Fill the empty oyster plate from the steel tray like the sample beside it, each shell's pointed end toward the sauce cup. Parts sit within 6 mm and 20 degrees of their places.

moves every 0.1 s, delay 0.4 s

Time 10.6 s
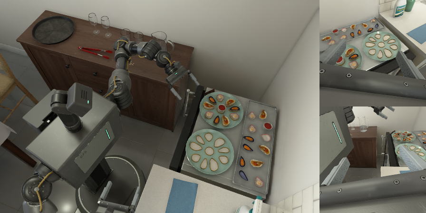C558 R461733313528524593595483475110e405765227 L536749434561540432421524443110e447746514

hold
R500498500 L500498500
R500492500e500492500 L500492500e500492500
R500484500e500484500 L500484500e500484500
R499476500e500477500 L500476500e500477500
R499472500e502473500 L499471500e501474500
R499471500e501472500 L499471500e501473500
R500474500e500474500 L500474500e500474500
R500474500e500474500 L500475500e500474500
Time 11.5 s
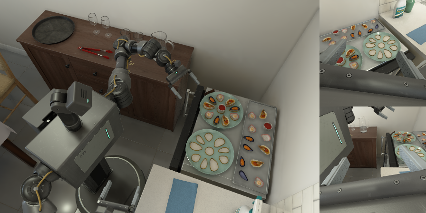C558 R461729313528524593595483476110e406759227 L536744434561540432421524443110e447741514

R500475500e500474500 L500475500e500474500
R500474500e500475500 L500475500e500475500
R500476500e500476500 L500475500e500475500
R500478500e499478500 L500478500e499477500
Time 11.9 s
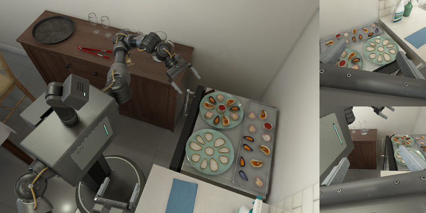C558 R461718313528524593595483476110e406749227 L536734434561540432421524443110e447731514

R500486500e497484500 L500486499e498483499
hold
L500498500
hold
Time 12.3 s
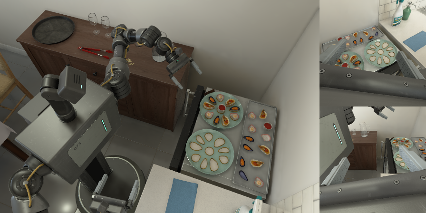C558 R461707313528524593595483476110e406739226 L536723434561540432421524443110e447721514

hold
hold
hold
B500500502
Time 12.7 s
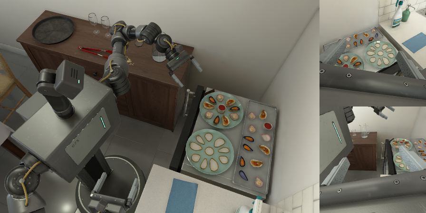C558 R461706313528524593595483476110e405737227 L536721434561540432421524443110e447719514

B500500507
B500500514
B500500522
L499500501 B500500528
B500500534
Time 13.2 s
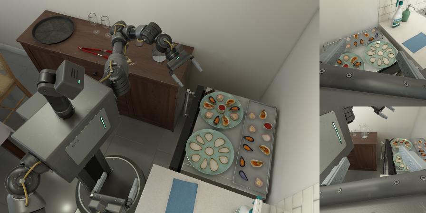C558 R461706313528524593595483476110e406737227 L536721434562540432422524443110e446719514

B500500540
B500500546
L500500501 B500500552
R501500501 B500500558
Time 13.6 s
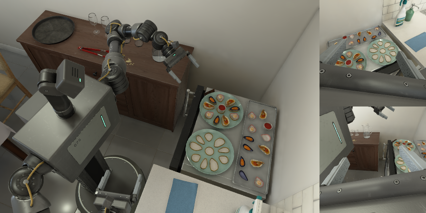C558 R465706318522524595597483482110e418737228 L532721443566540436426524438110e434719518

B500500562
B500500567
B500500572
L499499500 B500500575
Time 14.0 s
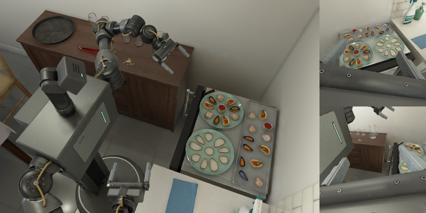C558 R473706328508523597598483496110e440737232 L521721462574540446435524428110e413719521

B500500578
B500500580
L499500500 B500500584
B500500586
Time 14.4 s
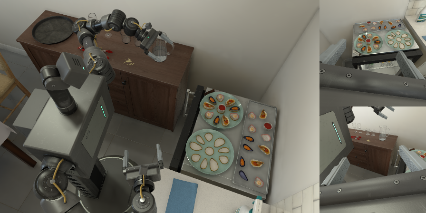C558 R481706344488524596597483516110e469737244 L501721485584540462451524416110e382719521

B500500587
B500500587
B500500588
B500500588
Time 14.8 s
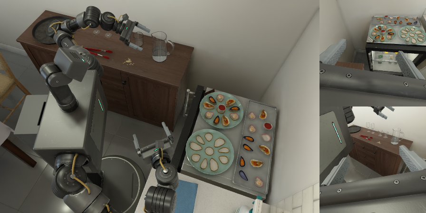C558 R486706364466524591591483539110e498737265 L472721506590540483472524407110e347719513

B500500588
B500500585
B500500584
B500500582
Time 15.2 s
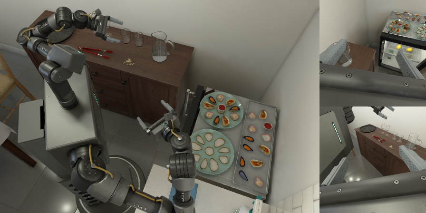C558 R486706387444524579578483560110e523737294 L436721520591540507497524403110e314719495

B500500578
B500500574
L500500500 B500500569
B500500566
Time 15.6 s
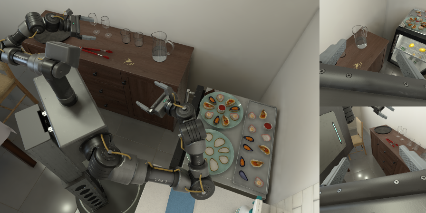C558 R480706409426524563560483578110e539737327 L399721525587540529521524405110e287719471

B500500562
B500500556
L501500500 B500500551
B500500546
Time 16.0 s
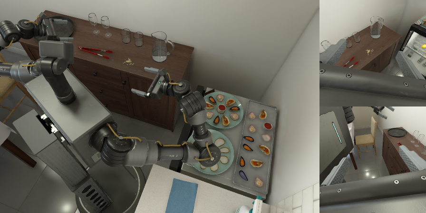C558 R470706427413524543540483590110e546737358 L363721521577540549543524413110e270719446

B500500539
R501500499 L501499500 B500500533
B500500527
B500500520
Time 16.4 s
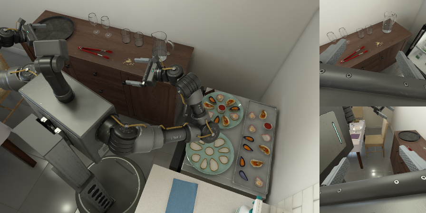C558 R461706438407524529526483595110e547737381 L341721514569540560556524421110e260719425

L501500500 B500500513
B500500506
B504500502
B514500500
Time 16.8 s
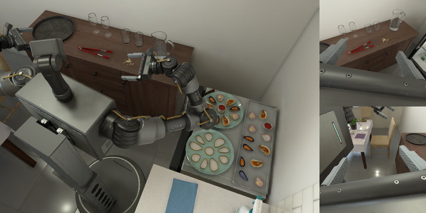C558 R456706442405524522518483597110e546737393 L331721510564540566562524425110e257719414

R501500501 B527500499
R503501504 B540500499
B550500499
B558500499
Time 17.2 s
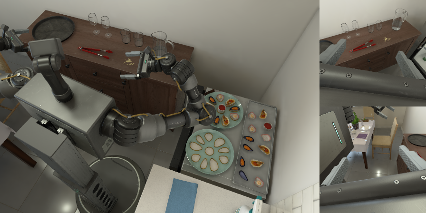C558 R455706443405524521517483597110e547737397 L329721509563540567563524426110e257719414

B563500499
B565500499
B564500499
B563500499
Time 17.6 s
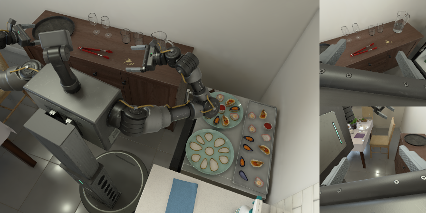C558 R466706462405524521517483597110e557737414 L340721528563540567563524426110e267719432

B557500499
B549500500
B537500500
B526500500
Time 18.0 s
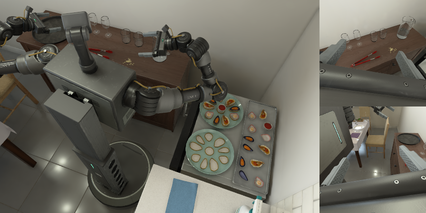C558 R478706483405524521517483597110e570737437 L352721549563540566563524426110e281719456

B513500500
B503500498
B500500494
B499500488
